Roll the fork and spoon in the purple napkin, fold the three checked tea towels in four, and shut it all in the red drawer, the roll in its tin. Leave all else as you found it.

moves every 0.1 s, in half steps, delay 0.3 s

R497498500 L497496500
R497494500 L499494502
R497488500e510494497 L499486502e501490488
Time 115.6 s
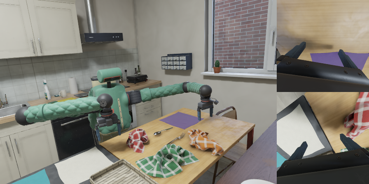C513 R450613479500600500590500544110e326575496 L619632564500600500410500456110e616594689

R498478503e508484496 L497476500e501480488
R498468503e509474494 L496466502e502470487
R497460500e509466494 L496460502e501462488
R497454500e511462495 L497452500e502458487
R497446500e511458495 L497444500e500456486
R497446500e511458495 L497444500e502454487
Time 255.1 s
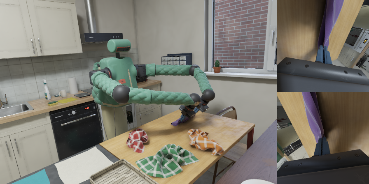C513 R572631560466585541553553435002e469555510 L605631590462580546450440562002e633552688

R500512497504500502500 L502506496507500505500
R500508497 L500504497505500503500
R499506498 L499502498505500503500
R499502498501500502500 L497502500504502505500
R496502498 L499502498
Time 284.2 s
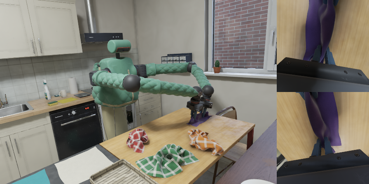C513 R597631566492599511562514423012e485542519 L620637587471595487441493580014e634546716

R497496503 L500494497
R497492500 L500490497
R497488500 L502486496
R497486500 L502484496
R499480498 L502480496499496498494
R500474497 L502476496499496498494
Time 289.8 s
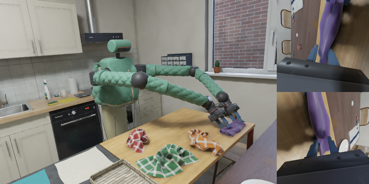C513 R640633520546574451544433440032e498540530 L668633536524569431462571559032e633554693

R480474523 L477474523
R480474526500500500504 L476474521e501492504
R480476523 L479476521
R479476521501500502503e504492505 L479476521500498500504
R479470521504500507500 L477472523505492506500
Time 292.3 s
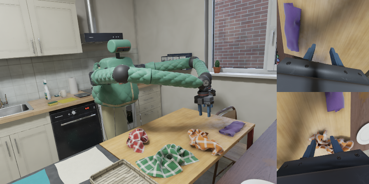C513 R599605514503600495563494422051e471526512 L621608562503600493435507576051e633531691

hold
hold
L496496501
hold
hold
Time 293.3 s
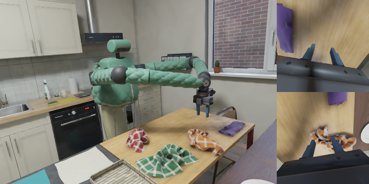C513 R596604511499600500563501422051e470526511 L617607564499600499436500576051e633531689

R422462499516508475500 L477496483502486499500
R425464502517508477503 L477494483499486498500
R430464503516508478500 L481496485499484498500
R432466504516506478500 L487498488500484500500
R429464504517506477500 L485500486500486500500
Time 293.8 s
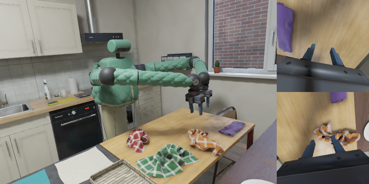C513 R584599512513599508559499419055e453526503 L614607561500600500429500571051e632530686

R428464502517508477503 L481498485500486500500e494500463
R429464501517508477500 L478496484500486500500
R429462501517508477500 L480494486500486500500
R428464502516506478500e406528492 L482498486500486500500
R432462504514506477503e404528497 L481498485500484500500
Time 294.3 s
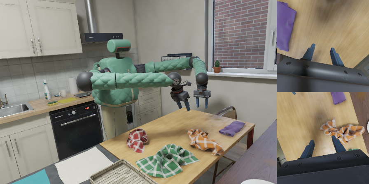C513 R566590513534592520553499415058e423529495 L610607557500600500420500560051e631530681

R447462515513508475500e421526501 L479504482500478500500
R459462523511510477500 L477510477500472500500
R464464529510510475500 L475512474500470500500
R467464532510508475500 L475510474500472500500
R465462530509508476500 L476510476500472500500
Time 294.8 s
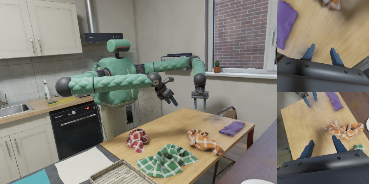C513 R550582514553580527548499412061e394534493 L605607553500600500412500548051e630529676

R465460530509510476503 L475512474500470500500e488510452
R465462530510510475500 L476512476499470498500e486508451
R465462530510508475505 L476510476499470498500e487512455
R465460530507508475500 L476510476500470500500e486512454
R467460529507510475500 L476512476500472500497
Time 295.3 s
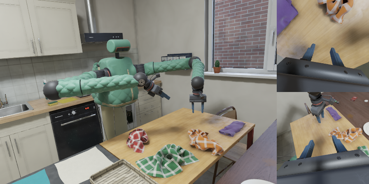C513 R540571522574562527538496407061e375538496 L598612544500600500402500519051e628531667

R465462530510510475500 L476514476498470501500
R466462528509508476500 L477512477498470501500
R465462530509510476500 L476512476500470500500
R465460530507510475503e456504517 L476510476500472500500
R463460530509510474500e458504519 L475510474500470500500
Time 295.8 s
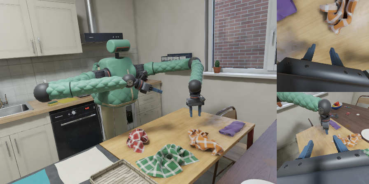C513 R531562528587543525529496404066e358542501 L592615538500600500400500494048e625532658

R465460530510508475500 L476510476499470498500
R467464532509508476500 L477512477499472498500
R468466531507508478500 L480512480498474501500
R479476524505506485500 L481520482498474501500e483518462
R493488514e500514500 L483534483500474500500e480520459
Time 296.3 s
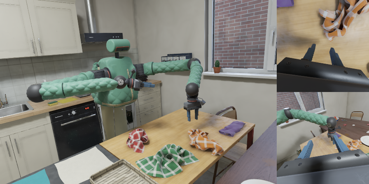C513 R521552535596520519520498402069e344543507 L585619531501600500406501467048e622533649

Re509494495 L485540483500472500500
L487542485500472500500
L491536492499482498500
L496530498497492500500
L500522503
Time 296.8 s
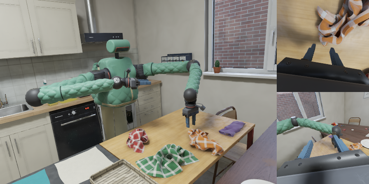C513 R516547539598509516516500401069e338550510 L580627525500600501417501444048e618537641

L501522504500500500500
L500524503
L498524501
L500516503
L500504503
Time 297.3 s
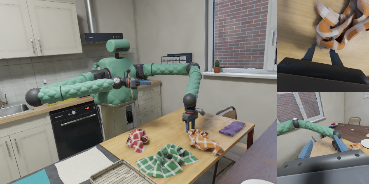C513 R516547539598509516516500401069e338550510 L579636523500600500422500437048e617542639

hold
hold
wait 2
R501498504 L503498503
L504498505
hold
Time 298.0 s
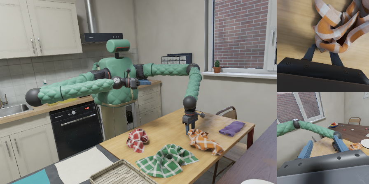C513 R516547539598509516516500401069e338550510 L579639523501600500422501437048e617544638

hold
hold
L500496503500500500492
hold
hold
hold
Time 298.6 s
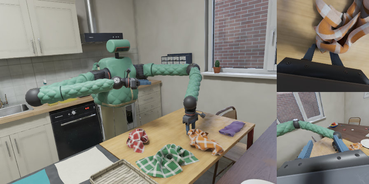C513 R516547539598509516516500401069e338550510 L579639524500600500422500437048e617544639

L500498503500500500492
hold
hold
hold
L500496503500500500492
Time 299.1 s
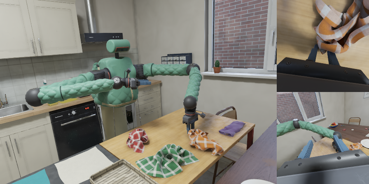C513 R516547539598509516516500401069e338550510 L579639524500600500422501437032e617544639

hold
hold
hold
L500498503498500501492
hold
hold
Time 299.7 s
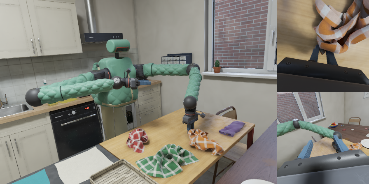C513 R516547539598509516516500401069e338550510 L579639524500600501422501437024e617544639

hold
L500496503500500500493
hold
hold
hold
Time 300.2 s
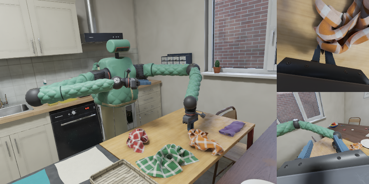C513 R516547539598509516516500401069e338550510 L579639524500600500422500437008e617545639

L500498503499500498495
hold
L500498503500500500500
hold
hold
hold
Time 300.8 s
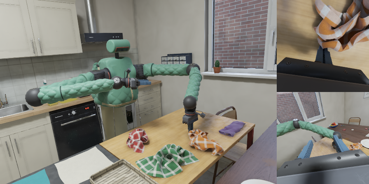C513 R516547539598509516516500401069e338550510 L579639524501600500422500437003e617545639

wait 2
L500488503e494498487
L500478503
L501470502
L498466501
L498456501
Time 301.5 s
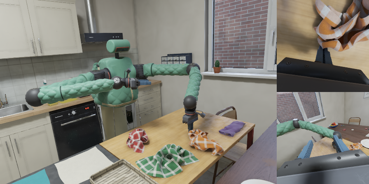C513 R516548539598509516516500401069e338550510 L579638524500600500422500437003e617544639

L500448500
L500442500e494476490
L500438500
L504426502
L510414502
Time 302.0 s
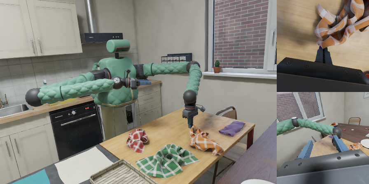C513 R516547539598509516516500401069e338550510 L579629523500600500422500437003e618539640

L511408504e495464497
L510404502e492460494
L508404501e492464494
L508404501e492468494
L511404501e490464495
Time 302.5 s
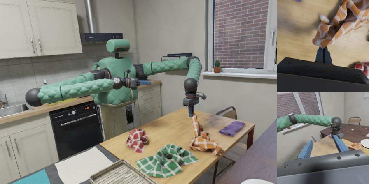C513 R516547539598509516516500401069e338550510 L581606523500600500422500437003e618529642

L511406504e490466495
L506408516497500497500e497468508
L504410531495500494500e501464523
L502410538492500494500e504462531
L502410538492500494500e504464531
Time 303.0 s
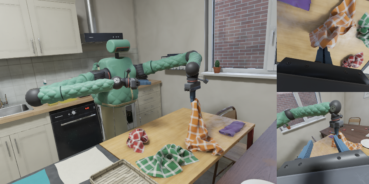C513 R516547539598509516516500401069e338550510 L583584522500600500422500437003e617517645

L502412538493500495500e501466526
L503412537493500495500e501466528
L500410537492500494500e499466530
L500412537493500492500e498468528
L500412537493500492500e497468527
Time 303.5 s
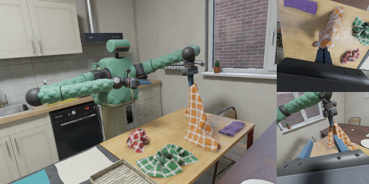C513 R516547539598509516516500401069e338550510 L584561531505600494423500437003e619505656

L503408537492500494500e497468530
L502410538492500494500e495470528
L502412538492500494500e496472525
L502422533493500495500e496476520
L500436527495500497500e495480512
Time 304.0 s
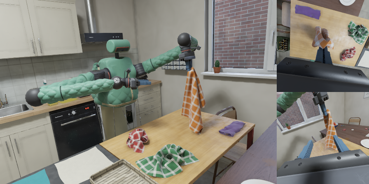C513 R516547539598509516516500401069e338550510 L584537540512598486422500437003e619494667

L500454521497500497500
L500466516497500497500
L501480510
L502492506
hold
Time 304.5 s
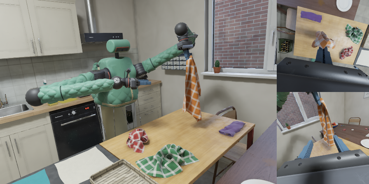C513 R516547539598509516516500401069e338550510 L585518548516597481422500437003e618487676

hold
hold
hold
L500496506
L498496507
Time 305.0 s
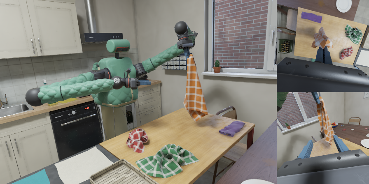C513 R517547539598509516516500401069e338550510 L585517548516597480423500437003e618486677

hold
hold
hold
L500498503
hold
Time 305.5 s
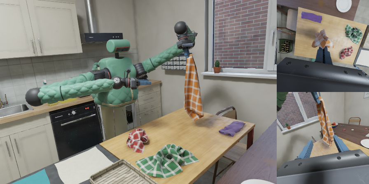C513 R516547539598509516516500401069e338550510 L585516548516597480422500437003e618486677

hold
hold
hold
hold
hold
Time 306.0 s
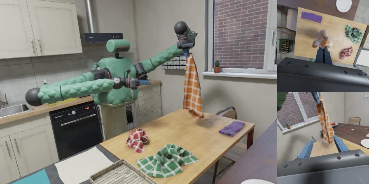C513 R516547539598509516516500401069e338550510 L585517548516597480422500437003e618486677

hold
hold
hold
hold
hold
